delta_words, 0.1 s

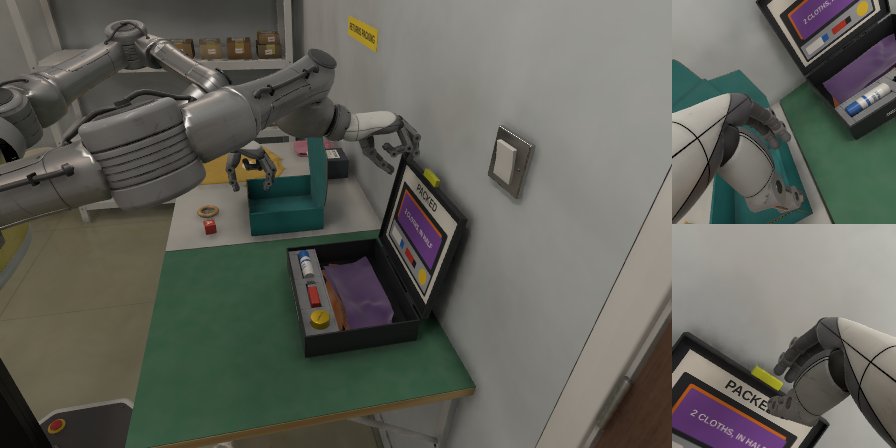R 132 345 787, 51 85 11, 83 -53 18, 27, tips 15 29 135, 25 72 136, 7 72 135, -11 43 71. L -207 502 974, 2 100 0, -98 2 -22, 59, tips 12 -13 134, 26 -88 136, 6 -88 135, -11 -43 71. Base. Camera 701, 1 53 85, 100 -2 0

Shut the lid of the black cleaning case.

R down 1 tipaway 0t500501500i500499500m500499500r500500499 L left 8 up 2 away 3 tipleft 1 close 1t500500500i500500500m500500500r500500500 B500500500
